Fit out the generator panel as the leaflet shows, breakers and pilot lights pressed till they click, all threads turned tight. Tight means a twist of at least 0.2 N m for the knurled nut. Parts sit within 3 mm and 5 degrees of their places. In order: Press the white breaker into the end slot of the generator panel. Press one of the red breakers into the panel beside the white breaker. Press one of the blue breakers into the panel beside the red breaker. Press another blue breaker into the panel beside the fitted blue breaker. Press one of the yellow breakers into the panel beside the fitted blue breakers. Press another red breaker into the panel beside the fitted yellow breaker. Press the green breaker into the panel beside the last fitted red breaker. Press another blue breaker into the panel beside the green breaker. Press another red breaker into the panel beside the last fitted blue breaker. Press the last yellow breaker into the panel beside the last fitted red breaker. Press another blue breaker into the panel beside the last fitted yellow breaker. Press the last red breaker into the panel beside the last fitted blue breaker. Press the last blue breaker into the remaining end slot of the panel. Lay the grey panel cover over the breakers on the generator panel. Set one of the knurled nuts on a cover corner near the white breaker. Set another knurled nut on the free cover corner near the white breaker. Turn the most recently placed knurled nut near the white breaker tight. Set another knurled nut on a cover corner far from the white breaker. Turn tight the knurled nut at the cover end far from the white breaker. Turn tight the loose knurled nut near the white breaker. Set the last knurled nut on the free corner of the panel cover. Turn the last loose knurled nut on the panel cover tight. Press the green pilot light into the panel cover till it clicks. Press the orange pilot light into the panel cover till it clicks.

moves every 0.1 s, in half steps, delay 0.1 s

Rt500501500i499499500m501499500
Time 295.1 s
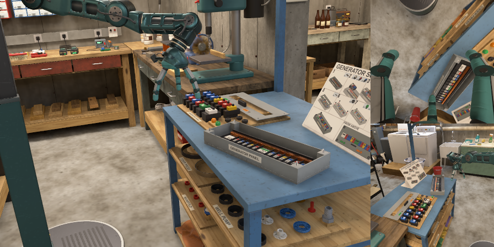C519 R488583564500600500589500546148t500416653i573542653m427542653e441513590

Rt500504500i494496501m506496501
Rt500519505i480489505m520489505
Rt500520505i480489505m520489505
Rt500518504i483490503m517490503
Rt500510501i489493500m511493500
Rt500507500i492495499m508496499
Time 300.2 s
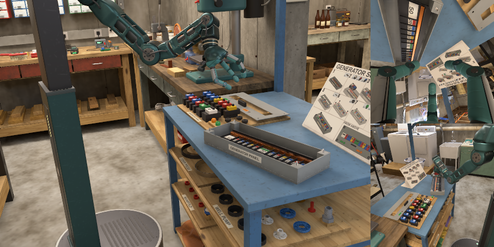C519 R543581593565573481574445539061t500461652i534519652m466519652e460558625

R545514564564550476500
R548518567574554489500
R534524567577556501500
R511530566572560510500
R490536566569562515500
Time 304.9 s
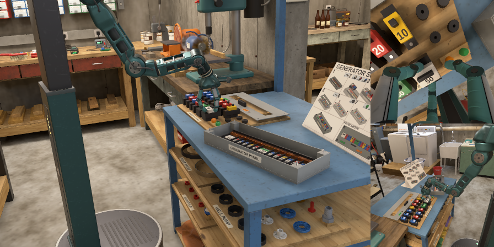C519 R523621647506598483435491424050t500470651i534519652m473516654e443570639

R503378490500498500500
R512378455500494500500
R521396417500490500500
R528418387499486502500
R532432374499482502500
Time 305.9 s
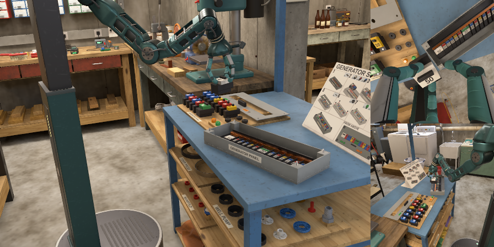C519 R535579599510598485456491411050t500470651i534519652m473516654e466549614

R522468406500490500500
R516492436500494500500
R509508465498496499500
R502512488
hold
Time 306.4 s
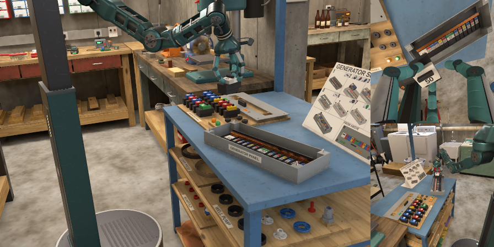C519 R539577584511598486461491408050t500470651i534519652m473516654e470540605

hold
R500498500
hold
R500504500e501504498
R500514500e501516498
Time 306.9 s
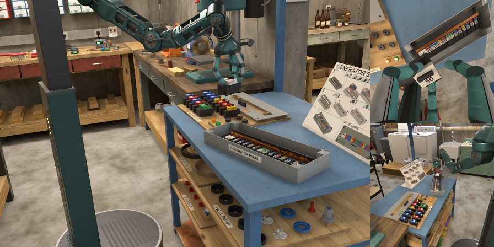C519 R539578584511598485461491408050t500470651i534519652m473516654e470540605

R499528502e501530498
R499540502e500540500
R500550500e498546499
R498554499e498548499
R498548499e498546499
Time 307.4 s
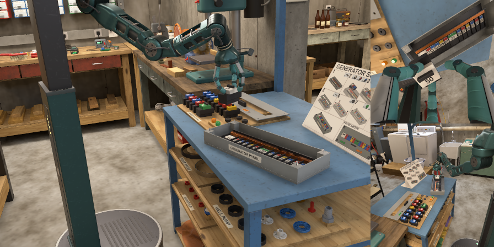C519 R539589584511598485461491408050t500470651i534519652m473516654e470550605

R499540502e500542500
R499538502e501540498
R499538502e501540498
R498540499e501540498
R498538499e501540498
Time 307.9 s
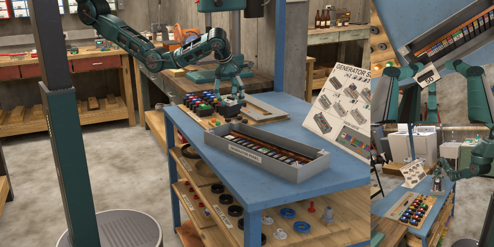C519 R539600584511598485461491408050t500470651i534519652m473516654e469561605

R500538500e501540498
R500540500e501542498
R499542502e500544500
R499542502e500542500
R500538500e501540498
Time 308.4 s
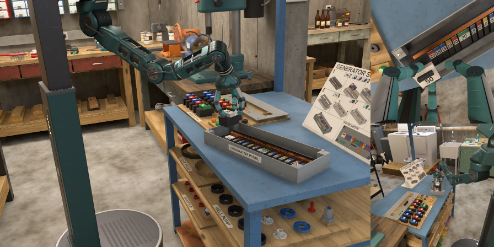C519 R539612584511598485461491408050t500470651i534519652m473516654e469573605

R500538500e501540498
R498534499e501540498
R498524501e502534499
R500510500e502520499
hold
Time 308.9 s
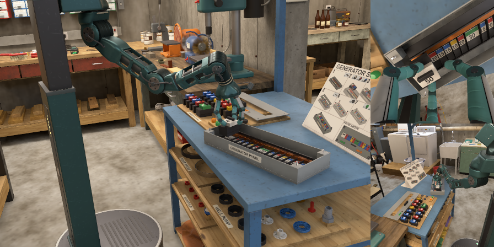C519 R539619584511598485461490408050t500470651i534519652m473516654e470582605

hold
hold
hold
R499508504498500506500
R498514506497500510500
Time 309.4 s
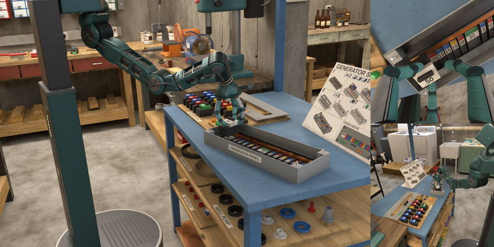C519 R539620584509598485461490409050t500470651i534519652m473516654e470581605

R498518506
R499518502
R500522500
R500522500
R499522502
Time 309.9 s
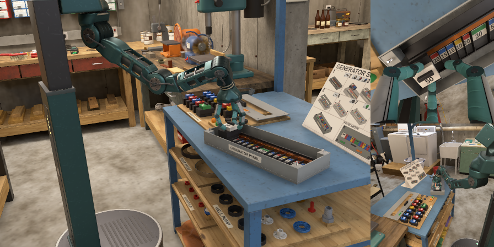C519 R539624585507598484461488409050t500471651i534519652m473516653e471581606

R498528501t500500502m503498499
R499534502501500502500t500501503m504498498
R500536500t500501504m506496497
R498528499t500500505m509495497
R498518499m512493496
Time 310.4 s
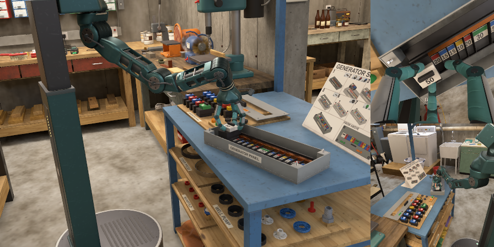C519 R539624585508599485462490408050t500472653i534519652m471517653e471581605

R498512499t500497503m515491496
R498506499
R498506499
Rt500500496m504498498
R499506502t500497496m506497497
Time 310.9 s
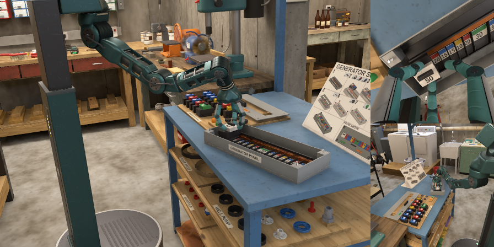C519 R539624585507599485461489408051t500469655i534519652m472516654e471581605

Rt500495495m507496496
R499504502t500499497m506497497
Rt500501501m501499500
Rt500503503m498501501
Rt500501503i501501500m497502502
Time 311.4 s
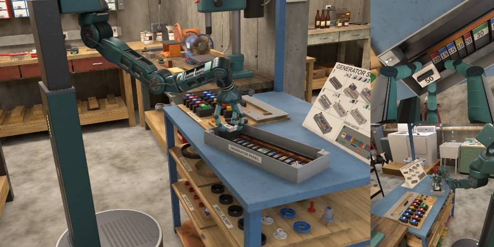C519 R538624585506599484462488408052t500467652i534519652m472516653e471581606

Rt500499501i502501500
Rt500497500i503502500m498501500
R501500498t500491500i506503500m494503499
R501480498t500489500i504502500m495503499
R500454506t500490500i502501500
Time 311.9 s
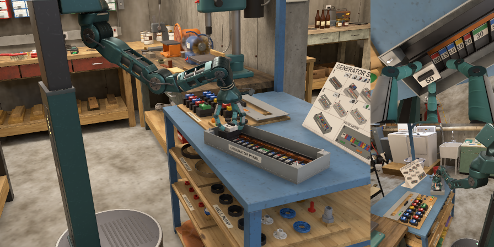C519 R539623585506599484462488408065t500461653i538522652m466519653e471581606

R500438542497504497500t500498500i499499501m499500500
R499440584493506496500t500502500i497498501
R500464617492508493500t500503500i496498500
R501484634492512493500t500502500i496498500
R499496638490514493500
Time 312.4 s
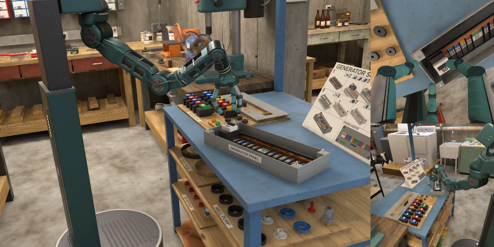C519 R539612606510597479455485412064t500460653i535520653m466520653e471587619

R499496638488514490500
R499498638486514490500
R499498640486516490500
R499498640486516490500
R499498638486514491500
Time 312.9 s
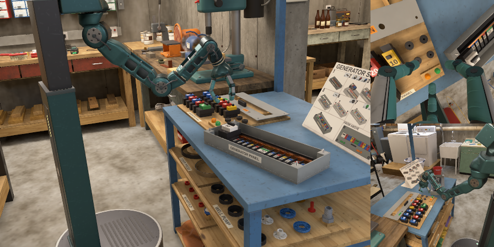C519 R539611642514593466442480421062t500460653i534520653m466520653e468593643

R500498636488512492500
R501498632490512493500
R500506615492508493500
R500514594493506496500
R498524560497504497500
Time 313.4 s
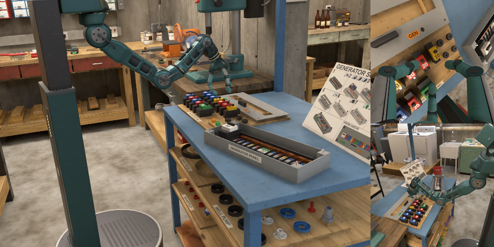C519 R539612673516588455434476429062t500460653i534520653m466520653e466590664

R501526532499502498500
R499520510
hold
R500500500
hold
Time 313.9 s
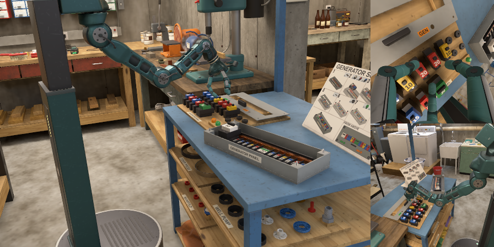C519 R539615678516588455433476430062t500460653i534520653m466520653e465590666

R500502500
R501510498
R502522499
R502534499
R500540500
R500536500
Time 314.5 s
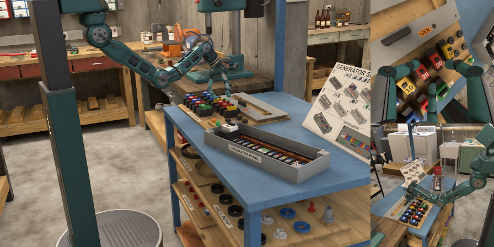C519 R539620677516588455433476430062t500460653i534520653m466520653e463592665

R500524500
hold
hold
R500500500
hold
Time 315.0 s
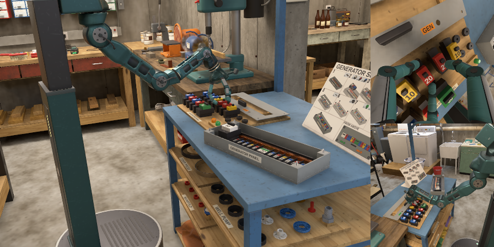C519 R539625677516588455433476430062t500460653i534520653m466520653e462593664

Rt500510500m509495500
hold
Rt500508500
Rt500504500m505497499
Rt500505499m507496498
Rt500507498m509495497
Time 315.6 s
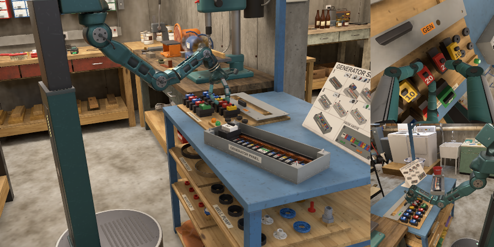C519 R539625677516588455433476430051t500469653i534520653m472516653e462593664

Rt500509497m511493496
Rt500510497m513492495
Rt500511496m515492494
Rt500511496m516491494
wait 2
R500476500
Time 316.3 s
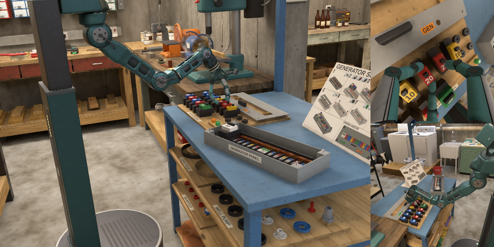C519 R539625677516588455433476430050t500470653i534520653m473516653e462593664

R500446500
R500408500
R500388494
R502390467498498499500
R505412430498496501500
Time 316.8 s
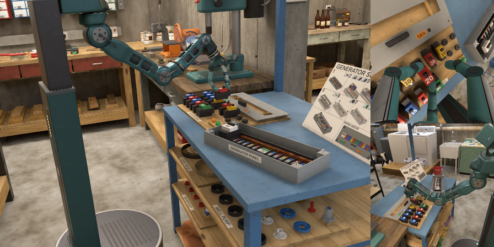C519 R540603675517587455433476429050t500470653i534520653m473516653e468586666

R507450395499494502500
R510478373502492501500
R508498364500490500500
R506498364500488500500
R506500366499488502500
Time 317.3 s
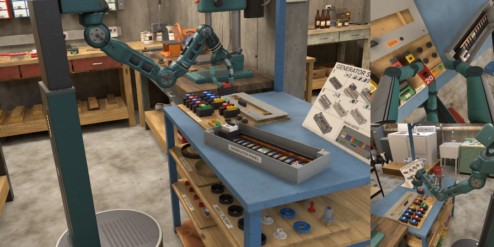C519 R542596644521588456440476424050t500470653i534520653m473516653e472588648

R508498366499488502500
R508500366500488500500
R508500364500486500500
R508500364500486500500
R508498364500488500500
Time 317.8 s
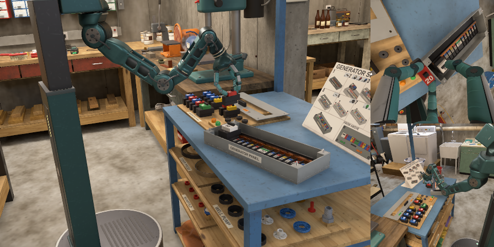C519 R544597608525588459449476417050t500470653i534520653m473516653e473587626

R506500366500490500500
R506506370500490500500
R506530385500492500500
R505556408500494500500
R501578448
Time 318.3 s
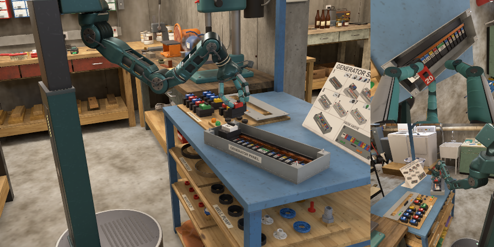C519 R546603577528588462456476413050t500470653i534520653m473516653e471582607

R499582483
R499568502498500499500
R501546504
R499522502
hold
